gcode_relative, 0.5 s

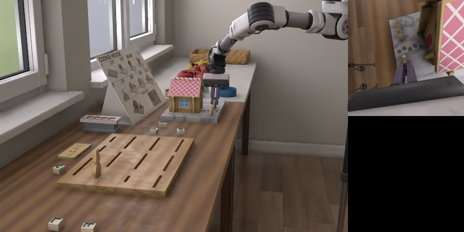R 722 50 50, 0 50 -86, 100 -1 0, 7. Base. Camera 497 1990 511, 20 -95 -26, -98 -20 0

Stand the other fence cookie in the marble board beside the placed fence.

G91 G1 X0.6 Y-2.1 Z-2.4 A4.9 B-0.1 C0.0 S7.7
